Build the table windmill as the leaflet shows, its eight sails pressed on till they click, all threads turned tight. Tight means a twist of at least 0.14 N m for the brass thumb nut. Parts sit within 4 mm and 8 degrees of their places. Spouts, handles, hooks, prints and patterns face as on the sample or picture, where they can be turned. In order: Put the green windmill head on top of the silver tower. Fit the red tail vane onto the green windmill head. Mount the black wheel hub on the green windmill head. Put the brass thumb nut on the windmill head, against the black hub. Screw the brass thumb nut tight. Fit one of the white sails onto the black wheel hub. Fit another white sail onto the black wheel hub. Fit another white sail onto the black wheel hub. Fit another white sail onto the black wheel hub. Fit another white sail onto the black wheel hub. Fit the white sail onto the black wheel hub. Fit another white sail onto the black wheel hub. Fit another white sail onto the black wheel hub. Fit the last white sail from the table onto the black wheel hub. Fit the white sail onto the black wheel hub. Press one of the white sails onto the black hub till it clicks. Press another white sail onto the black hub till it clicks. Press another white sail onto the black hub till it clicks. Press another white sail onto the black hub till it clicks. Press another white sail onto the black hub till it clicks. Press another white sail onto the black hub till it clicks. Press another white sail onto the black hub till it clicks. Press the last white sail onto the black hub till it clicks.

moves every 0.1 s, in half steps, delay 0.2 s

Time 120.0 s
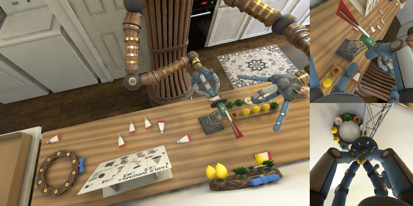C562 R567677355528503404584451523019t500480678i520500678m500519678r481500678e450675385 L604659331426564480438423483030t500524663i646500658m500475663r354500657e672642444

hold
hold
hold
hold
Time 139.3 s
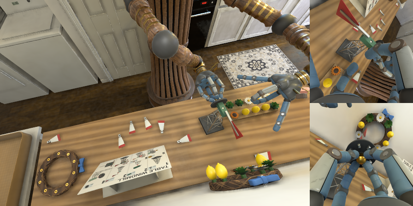C562 R570678349526501403405518475022t500478679i522500679m500520679r479500679e501599371 L604659331426564480438423483030t500524663i646500658m500475663r354500657e671642444

R497498503494500522500t500498499i502500499m500502499r498500499
R497498503488500546500t500496500i504500500m500503500r497500500
R500498504483498565500t500497500i503500500m500503500e525476514
R499498503481498575500t500499500m500504500r497500500
R496498502480500577500
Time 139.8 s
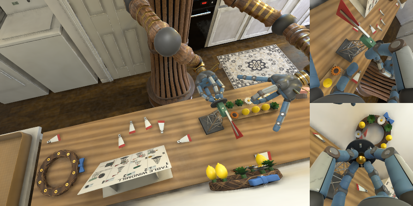C562 R570678349526501403403500474028t500475678i524500679m500523679r477500678e505595373 L604659331426564480438423482030t500524663i646500658m500475663r354500657e671642444

R499498503479500575500m500502500e532476520
R499498503482500568500e509496505
R496498500486500555500e497502499
R496498500491500532500
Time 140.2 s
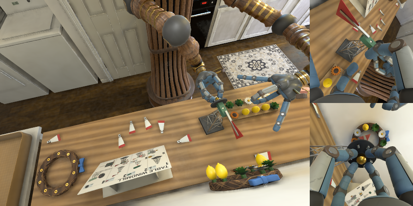C562 R570678349527501404421444477032t500474678i526500679m500526679r474500678e513589377 L604659331426564480438423483030t500524663i646500658m500475663r354500657e671642444

hold
hold
hold
R497498503500500500500t500502500i498500500m500498500r502500500
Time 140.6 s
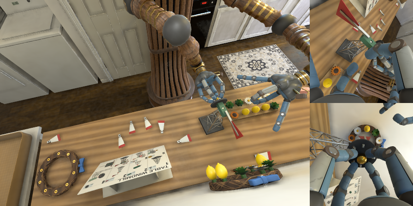C562 R570678349526501404438423482032t500474678i526500679m500526679r474500678e513589377 L604659331426564481438423483030t500524663i646500658m500475663r354500657e671642444

R496498502t500504500i496500500m500496500r504500500
R498498501i496500500m500495500
Rt500504500i495500500m500495500r504500500
Rt500504500i495500500m500495500r504500500
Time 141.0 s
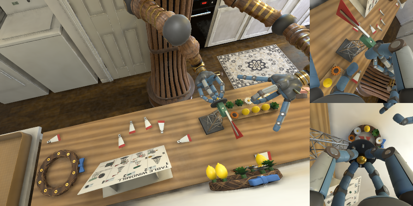C562 R570678349526501404439423482028t500477678i524500679m500524679r476500679e513589377 L604659331426564480438423483030t500524663i646500658m500475663r354500657e671642444

Rt500504500i498500500m500499500r504500500
Rt500501500i498500499m500498499r501500500
Rt500504497i492500495m500492495r507500496
Rt500507495i487500493m500486493r512500493
Rt500507496i489500494m500488494r510500494
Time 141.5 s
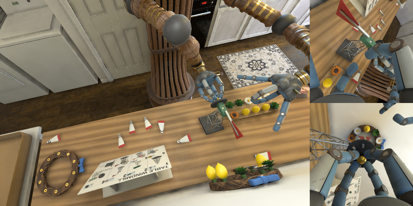C562 R570678349527501404438423482023t500479679i522500680m500522680r479500680e513589377 L604659331426564480438423483030t500524663i646500658m500475663r354500657e671642444

Rt500506497i490500495m500490495
R498498501
hold
hold
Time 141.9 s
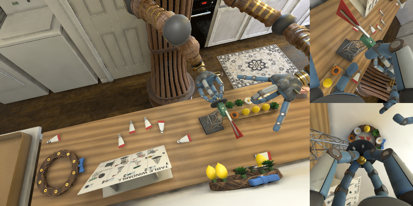C562 R570678349526501404438423482021t500480678i521500678m500520678r480500678e513589377 L604659331426564480438423483030t500524663i646500658m500475663r354500657e671642444

R497498499
hold
hold
Rt500507496i488500494m501489494r510500495
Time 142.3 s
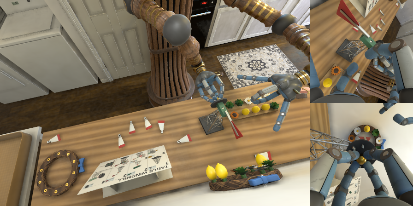C562 R570678349527501404438423482021t500480678i521500678m500520678r480500678e513589377 L604659331426564480438423483030t500524663i646500658m500475663r354500657e671642444

Rt500507497i489500495m501489495
Rt500508496i488500494m500488494r511500495
Ri486500493m500487494r512501494
Rt500507497i489500495m500489495r510500495
Rt500502499i496500498m500496498r503500498
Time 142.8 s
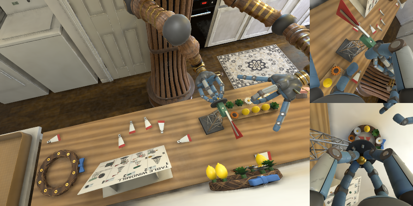C562 R570678349527501404438423482021t500480678i521500678m500520678r480500678e513589377 L604659331426564480438423483030t500524663i646500658m500475663r354500657e671642444

R497500503t500499500i501500500m500501500r499500500
Rt500499500i502500500m500501500r499500500
R497498503t500498500i502500500m500502500r498500500
Rt500498500i502500500m500502500r498500500
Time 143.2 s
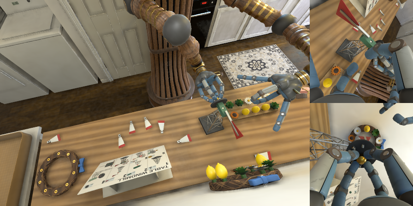C562 R570678349526501404438423482023t500479679i522500679m500522679r478500678e513589377 L604659331426564480438423483030t500524663i646500658m500475663r354500657e671642444

Rt500497500i502500500m500503500r497500500
Ri503500500
Rt500498500m500502500r498500500
hold
Rt500499500m500501500r499500500
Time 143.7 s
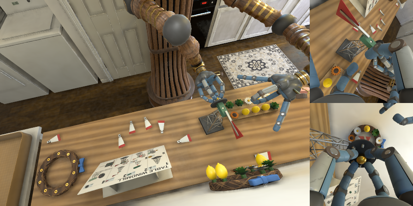C562 R570678349526501404438423482030t500475679i525500679m500525679r475500678e513589377 L604659331426564480438423483030t500524663i646500658m500475663r354500657e672642444

Rt500502500i497500500m500497500r502500500
Rt500504500i495500500m500495500r504500500
Rt500504500i495500500
R498498501t500504500i495500500m500495500r504500500
Rt500504500i495500500m500499500r504500500
Rt500501500i498500499m500498499r501500500
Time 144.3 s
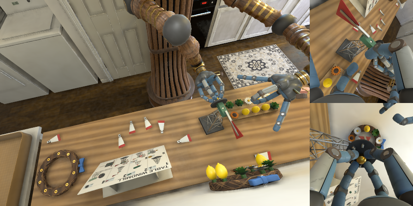C562 R570678349526501404438423482023t500478679i522500679m500522679r478500679e513589377 L604659331426564480438423483030t500524663i646500658m500475663r354500657e671642444

Rt500503498i493500496m500492496r506500497
Rt500507496i488500493m500486493r511500494
Rt500510494i485500491m500484491r514500491
Rt500509495r514501492
R498500501i486501492
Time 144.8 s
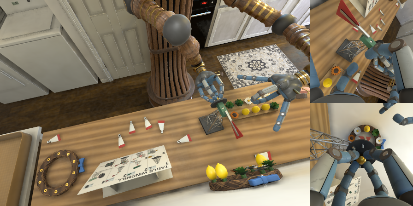C562 R570678349526501404438423482020t500480678i520500679m500520679r480499678e513589378 L604659331426564480438423483030t500524663i646500658m500475663r354500657e671642444

Ri486501493m500486493
R497498499
R497498499r513500493
hold
hold
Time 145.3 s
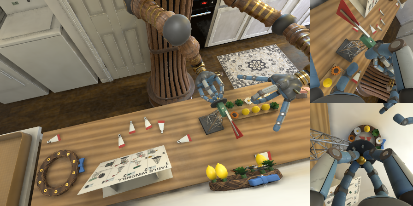C562 R570678349527501404438423482020t500480678i520500678m500520679r480500678e513589377 L604659331426564480438423483030t500524663i646500658m500475663r354500657e671642444

hold
Rt500504498i493500497m500492497r507500497
R497498503t500500501i499500500m500499500r501500500
Rt500499500i501500500m500501500r499500500
Rt500499499i501500499m500501499r498500499
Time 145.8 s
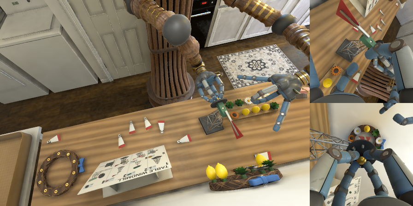C562 R570678349527501404438423482021t500480678i521500679m500521679r479500678e513589377 L604659331426564480438423483030t500524663i646500658m500475663r354500657e671642444

R497498503t500498499i502500499m500502499r498500499
Rt500497500i503500500m500503500r497500500
Ri503500500m500503500
Rt500498500m500503500
Ri502500500
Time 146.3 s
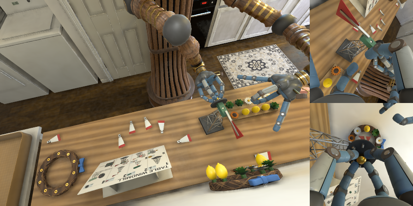C562 R570678349526501404438423482026t500477678i523500678m500523679r477500678e513589377 L604659331426564480438423483030t500524663i646500658m500475663r354500657e671642444

Rt500499500r499500500
Rt500502501i498500501m500497501r501500501
R498500501t500504500i496500500m500495500r503500500
Rt500504500i495500500m500495500r504500500
R498498501t500505500i494500499m500494499r505500500
Ri495500500m500499500
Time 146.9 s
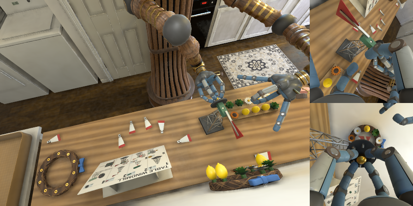C562 R570678349526501404438423482027t500477679i524500679m500524679r476500679e513589377 L604659331426564480438423483030t500524663i646500658m500475663r354500657e672642444

Rt500500499i499500499m500498499r500501500
Rt500503498i494500497m500492496r505500497
Rt500507496i488500493m500486493r511500494
Rt500510495i485500492m500484491r515500492
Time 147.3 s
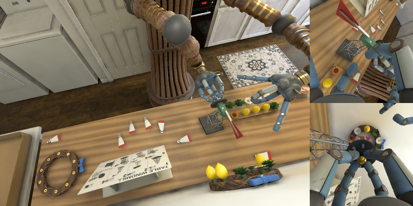C562 R570678349527501404438423482023t500479679i521500680m500522680r478500679e513589377 L604659331426564480438423483030t500524663i646500658m500475663r354500657e671642444

hold
R498498501m500485492
R497498499
Rr513500493
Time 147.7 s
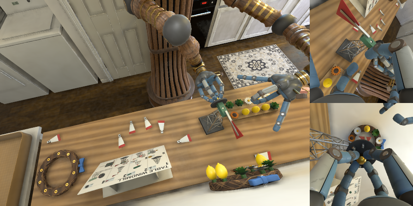C562 R570678349526501404438423482020t500480678i520499678m500520678r480500678e513589377 L604659331426564480438423483030t500524663i646500658m500475663r354500657e671642444

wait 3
Rt500505498i493501497m500493497r507500497
R497498503t500499500i499500500m500499500r501500500
Ri501500500m500501500r499500500
Rt500498500i502500500m500501500r498500500
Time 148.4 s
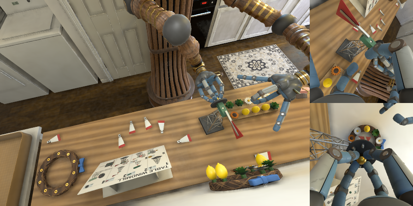C562 R570678349527501404439423482020t500480678i520499678m500520679r480499678e513589377 L604659331426564480438423483030t500524663i646500658m500475663r354500657e671642444

Rt500498499i502500499m500502499r498500499
R497498503t500497499i503500499m500502499r497500499
Rm500503500
Rt500498500m500503500r498500500
Rt500499501i502500501r498500501
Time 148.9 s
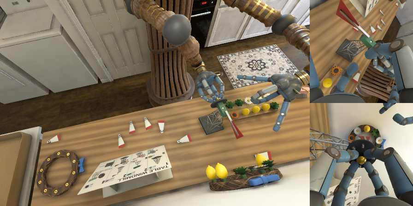C562 R570678349526501404438423482026t500477678i523499678m500523678r477499678e513589377 L604659331426564480438423483030t500524663i646500658m500475663r354500657e671642444

Rt500499501
Rt500501501i499501501m500498500r500501501
R498500501t500504500i495501500m500496500r504501500
Rt500505500r504500500
R498498501t500505500i494500500m500496500r505500500
Rt500505500i495500500m500495500r504500500
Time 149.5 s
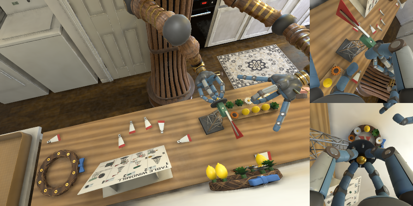C562 R570678349526501404438423482028t500476679i524500679m500524679r475500679e513589377 L604659331426564480438423483030t500524663i646500658m500475663r354500657e672642444

Rt500499500i500500499m501500500r505500500
Rt500503498i494500496m500495497r505500497
Rt500507496i488500494m500489494r510500494
Rt500508496i488500494
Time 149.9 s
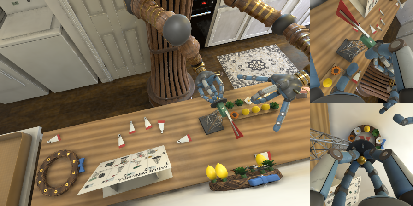C562 R570678349526501404438423482023t500479679i522500680m500522679r479500680e513589377 L604659331426564480438423483030t500524663i646500658m500475663r354500657e671642444

hold
R498498501
hold
R497498499
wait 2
Rt500508496i488500494m501488494r511500494
Rt500509495i486501493m501487493r513500493
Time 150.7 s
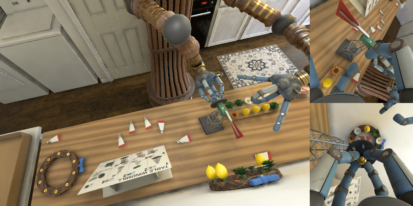C562 R570678349527501404439423482020t500481678i520500679m500521678r480500678e513589377 L604659331426564480438423483030t500524663i646500658m500475663r354500657e671642444

Rm501486492
Rr513500493
Rt500507497i489500495m500489495r510500495
R496498502t500502499i496500498m500496498r503500498
R497498503t500499500i501500500m500501500r499500500
R497498503t500499500i501500500m500501500r499500500
Rt500498500i502500500m500502500r498500500
R497498503t500498500i502500500m500502500r498500500
Rt500497500i503500500m500503500r497500500
Ri503500500m500502500r498500500
Rt500497500r498500500
Ri502500500m500501500
hold
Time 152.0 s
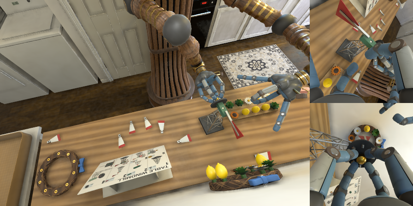C562 R570678349526501404438423482030t500475679i525500679m500525678r475500678e513589377 L604659331426564480438423483030t500524663i646500658m500475663r354500657e672642444

Rt500503500i497500500m500498500r502500500
Rt500505500i495500500m500496500r504500500
Ri495500500
R498498501t500505500i494500500m500495500r504500500
Rt500505500i494500500m500495500r504500500
Rt500501500i498500499m500499500r501500500
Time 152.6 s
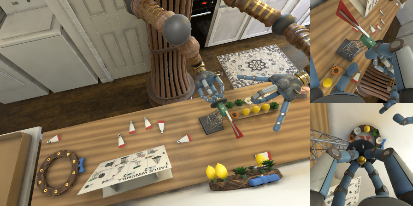C562 R570678349526501404438423482025t500478679i522500679m500523679r477500679e513589377 L604659331426564480438423483030t500524663i646500658m500475663r354500657e671642444

Rt500504497i493500495m500493496r507500496
Rt500508495i488500492m501488493r512500493
Rt500510494i485500491m500485491r515500492
Ri486501492m500486492r514500493
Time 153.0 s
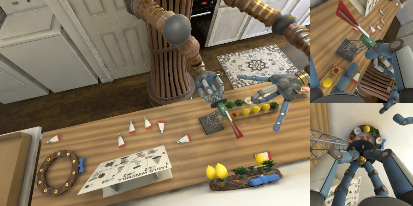C562 R570678349526501404438423482022t500480679i521500679m500522679r478500679e513589378 L604659331426564480438423483030t500524663i646500658m500475663r354500657e671642444

R498498501i486501493
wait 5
Rt500504498i493500497m500493497r507500497
Rt500501500i499500500m500499500r501500500
R497498503t500499500i501500500m500501500r499500500
Rt500499500i502500500m500502500r498500500
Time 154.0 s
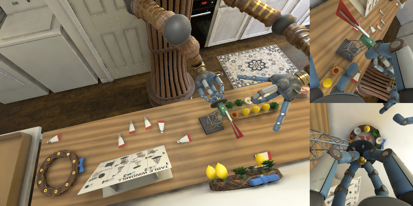C562 R570678349526501404438423482021t500480678i520499679m500521678r479500678e513589377 L604659331426564480438423483030t500524663i646500658m500475663r354500657e671642444

Rt500498499i502500499m500502499r498500499
R497498503t500497499i503500499m500503499r497500499
hold
Rt500497500i503500500m500501500r498500500
Rt500498501m500501501r499500501
